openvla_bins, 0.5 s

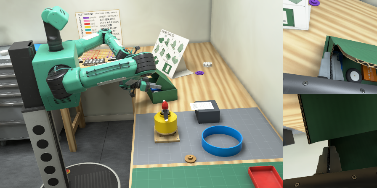R 106 -45 1672, 96 14 25, -16 -46 88, 3. L 55 -160 1839, 84 39 39, 23 39 -89, 2. Base. Camera 809, -7 -89 -44

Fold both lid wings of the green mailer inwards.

128 128 128 128 128 128 0 114 121 122 128 128 128 33 128 128 128
